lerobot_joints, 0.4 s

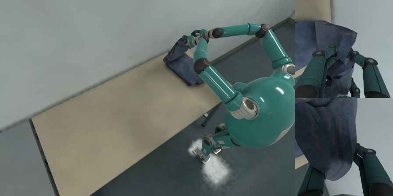R joints 119 45 -99 79 64 -53 77, 717 -83 322, 80 2 -60, 60 -2 80, 3, tips 0 -12 144, 12 9 145, -12 6 147. L joints 118 40 -96 77 -116 53 76, 714 41 321, 80 -7 -60, 60 0 80, 3, tips 0 13 145, 12 -8 146, -12 -7 145. Torso joints 471. Base. Camera -20 963 1195, 44 -35 -83, -59 -81 3
{"right_j1.pos": 119.1, "right_j2.pos": 44.6, "right_j3.pos": -99.4, "right_j4.pos": 79.1, "right_j5.pos": 64.1, "right_j6.pos": -52.6, "right_j7.pos": 76.7, "right_grip.pos": 2, "right_thumb_x.pos": 0.0, "right_thumb_y.pos": -12.2, "right_thumb_z.pos": 143.6, "right_index_x.pos": 11.5, "right_index_y.pos": 9.2, "right_index_z.pos": 145.4, "right_middle_x.pos": -11.5, "right_middle_y.pos": 5.9, "right_middle_z.pos": 147.1, "left_j1.pos": 117.8, "left_j2.pos": 40.3, "left_j3.pos": -96.0, "left_j4.pos": 76.6, "left_j5.pos": -116.4, "left_j6.pos": 53.5, "left_j7.pos": 75.6, "left_grip.pos": 2, "left_thumb_x.pos": 0.0, "left_thumb_y.pos": 12.6, "left_thumb_z.pos": 144.7, "left_index_x.pos": 11.5, "left_index_y.pos": -8.3, "left_index_z.pos": 145.7, "left_middle_x.pos": -11.5, "left_middle_y.pos": -7.0, "left_middle_z.pos": 145.3, "t1.pos": 471.2, "forward.pos": 0.0, "left.pos": 0.0, "turn_left.pos": 0.0}

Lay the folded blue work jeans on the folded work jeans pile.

{"right_j1.pos": 119.8, "right_j2.pos": 47.9, "right_j3.pos": -99.8, "right_j4.pos": 90.3, "right_j5.pos": 61.1, "right_j6.pos": -57.1, "right_j7.pos": 84.3, "right_grip.pos": 0, "right_thumb_x.pos": 0.0, "right_thumb_y.pos": 14.6, "right_thumb_z.pos": 128.3, "right_index_x.pos": 11.5, "right_index_y.pos": -11.0, "right_index_z.pos": 134.4, "right_middle_x.pos": -11.5, "right_middle_y.pos": -19.3, "right_middle_z.pos": 133.0, "left_j1.pos": 118.0, "left_j2.pos": 44.1, "left_j3.pos": -96.1, "left_j4.pos": 88.5, "left_j5.pos": -120.2, "left_j6.pos": 57.5, "left_j7.pos": 83.5, "left_grip.pos": 0, "left_thumb_x.pos": 0.0, "left_thumb_y.pos": -17.2, "left_thumb_z.pos": 127.3, "left_index_x.pos": 11.5, "left_index_y.pos": 14.5, "left_index_z.pos": 134.0, "left_middle_x.pos": -11.5, "left_middle_y.pos": 15.2, "left_middle_z.pos": 133.4, "t1.pos": 471.0, "forward.pos": -0.1, "left.pos": 0.1, "turn_left.pos": 0.0}
